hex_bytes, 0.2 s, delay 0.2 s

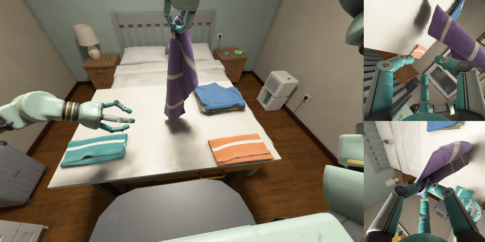R -11 112 502, -17 78 60, -40 50 -77, 1, tips 0 -8 148, 3 8 146, -6 5 148. L -201 373 343, 78 54 31, -14 -34 93, 50, tips 0 33 146, 29 -17 146, -29 -16 146. Base. Head -8 48. Camera 1433, 0 74 67, 100 0 0

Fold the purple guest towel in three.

8008257E87A4779722B35800800800800800800800800800800800800800800800A63800800800800800800800800800800800800800800
